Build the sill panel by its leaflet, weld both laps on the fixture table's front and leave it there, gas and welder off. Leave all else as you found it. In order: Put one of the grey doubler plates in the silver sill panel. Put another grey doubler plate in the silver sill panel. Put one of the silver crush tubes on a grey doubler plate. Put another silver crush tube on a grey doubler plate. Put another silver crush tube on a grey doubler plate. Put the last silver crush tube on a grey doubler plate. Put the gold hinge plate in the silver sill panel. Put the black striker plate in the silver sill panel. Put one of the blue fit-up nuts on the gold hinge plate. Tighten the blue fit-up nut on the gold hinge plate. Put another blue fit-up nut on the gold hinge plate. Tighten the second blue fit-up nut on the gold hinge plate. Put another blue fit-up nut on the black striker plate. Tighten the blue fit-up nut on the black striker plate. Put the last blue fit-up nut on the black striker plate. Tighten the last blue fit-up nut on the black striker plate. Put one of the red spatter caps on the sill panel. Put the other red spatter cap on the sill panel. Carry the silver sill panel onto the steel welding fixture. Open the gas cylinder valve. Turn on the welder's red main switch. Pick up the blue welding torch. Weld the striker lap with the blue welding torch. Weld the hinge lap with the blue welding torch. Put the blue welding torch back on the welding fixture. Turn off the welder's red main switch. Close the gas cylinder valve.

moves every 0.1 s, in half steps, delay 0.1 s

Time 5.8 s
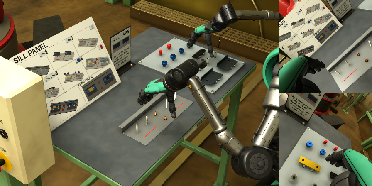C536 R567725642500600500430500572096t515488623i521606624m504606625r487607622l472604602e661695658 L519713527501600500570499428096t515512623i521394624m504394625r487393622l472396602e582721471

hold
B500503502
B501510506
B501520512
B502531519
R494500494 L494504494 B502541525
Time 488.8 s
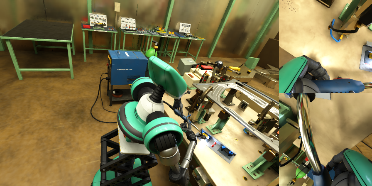C534 R634704483494458591504591542024t515519624i515571625m506545562r490542556l478542551e588698359 L624699493524561424477428435027t515474624i520432625m504431626r487433622l472434608e528679535

R495502503 L494496506
R495502503 L494496506
R495502503
R495502503 L496496505505494504500
R495502503 L496496505
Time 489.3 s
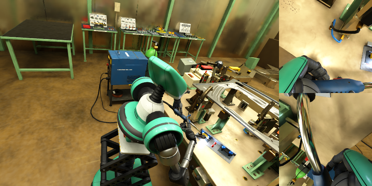C534 R633704484494458591504591542024t515519624i515571625m506545562r490542556l478542551e588698359 L623699494524561424477428435027t515474624i520432625m504431626r487433622l472434608e527679535

R493504504 L494496506504492507500
L494498506
R495504503 L494498506
R495502503
R495502503 L496496505
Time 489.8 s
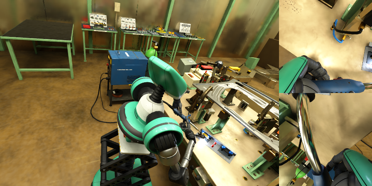C534 R632705485494458591504591542024t515519624i515571625m506545562r490542556l478542551e587698360 L623699495524561425478428434027t515474624i520432625m504432626r487433622l472434608e526678535

R495502503 L494496506
R493502504 L494496506
R493502504 L494496506
R495502503 L496496505
R495502503 L496496505
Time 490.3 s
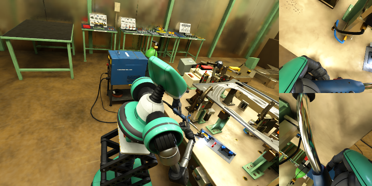C534 R631704486494458591504591542024t515519624i515571625m506545562r490542556l478542551e587698360 L622699496524561425478428434027t515474624i520432625m504432626r487433622l472434608e525678535

R495502503 L496496505
R495502503 L494496506
hold
hold
hold
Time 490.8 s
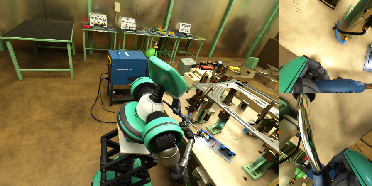C534 R631704487494458591504591542024t515519624i515571625m506545562r490542556l478542551e587698361 L621699496524561425478428434027t515474624i520432625m504432626r487433622l472434608e524677535

R497504502 L498496504
R495504503 L496496505
R495504503 L494498506
R495502503 L496496505
R495502503 L496496505
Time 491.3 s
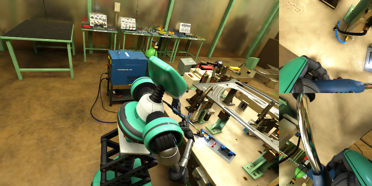C534 R630705487494458591504591542024t515519624i515571625m506545562r490542556l478542551e587699361 L621699497524561425478428434027t515474624i520432625m504432626r487433622l472434608e524677536

R495502503 L496496505
R495504503 L494498506
R495504503 L494496506
R495502503 L494496506
R495502503 L496496505
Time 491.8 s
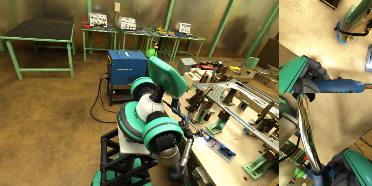C534 R629704488494458591504591542024t515519624i515571625m506545562r490542556l478542551e587699361 L620699498524561425478428434027t515474624i520432625m504432626r487433622l472434608e523677536

R495502503 L496496505
R495504503 L494496506
R493504504
L494498506
R495502503
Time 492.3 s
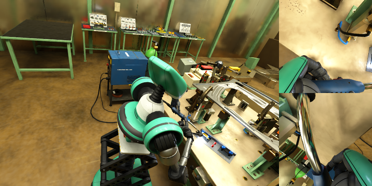C534 R629704489494458591504591542024t515519624i515571625m506545562r490542556l478542551e587699362 L619699499524561425478428434027t515474624i520432625m504432626r487433622l472434608e522677536

R495502503 L494496506
R495502503
R493502504 L494496506
hold
R495502503 L494496506
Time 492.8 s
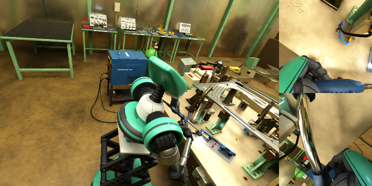C534 R628704490494458591504591542024t515519624i515571625m506545562r490542556l478542551e587699362 L619699500524561425478428434027t515474624i520432625m504432626r487433622l472434608e521677536

R495502503
R495502503t502537487r500501500 L494496506
R495502503
R495504503 L496496505
R495504503 L496496505
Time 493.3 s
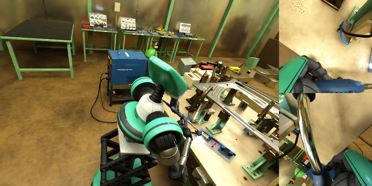C534 R627704491494458591504591542024t515519624i515571625m506545562r490543556l478542551e587699363 L618699500524561425478428434027t515474624i520432625m504432626r487433622l472434608e520676536

R493504504 L494496506e494494506
L494496506e494494506
R495502503 Le495494503
R495504503 L496496505
R495502503 L496496505
